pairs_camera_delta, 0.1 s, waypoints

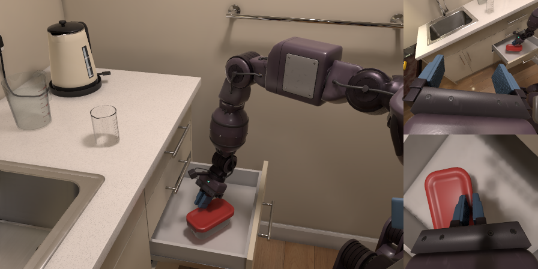R -1 242 1438, -46 88 14, -62 -43 65, 11. L 285 100 565, -82 -1 57, 57 -3 82, 94. Camera 1536, 0 -85 -53

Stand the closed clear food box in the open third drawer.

R: position x=+0 y=+3 z=+2 rotation rx=-0.4 ry=+0.7 rz=+0.1 grip=-11 | L: position x=+0 y=+0 z=+0
